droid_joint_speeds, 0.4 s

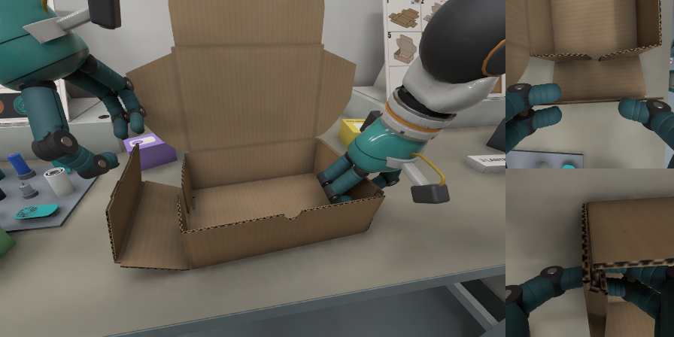R joints 106 52 -123 112 65 -38 -9, 463 -153 24, 28 10 -95, -24 97 3, 4, tips 0 -9 128, 12 12 130, -12 12 129. L joints 78 71 -70 121 87 -63 73, 420 149 134, 14 -31 -94, -99 -12 -11, 48, tips 0 33 130, 12 -32 131, -12 -32 130. Torso joints 479. Base. Head 0 33. Camera 197 0 253, 84 0 -55, 0 -100 0

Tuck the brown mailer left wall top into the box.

[0.01, 0.01, 0.00, 0.00, 0.00, 0.00, 0.00, 1.00, 0.000, -0.003, 0.002, 0.000, 0.000, 0.000, 0.000, 0.000, 0.000, -0.39, 0.37, -0.08, 0.20, -0.43, 0.52, 0.84, 0.62, 0.000, 0.000, 0.000, 0.000, 0.000, 0.000, 0.000, 0.000, 0.000, -0.002, 0.000, 0.000, 0.000, 0.00, 0.00]
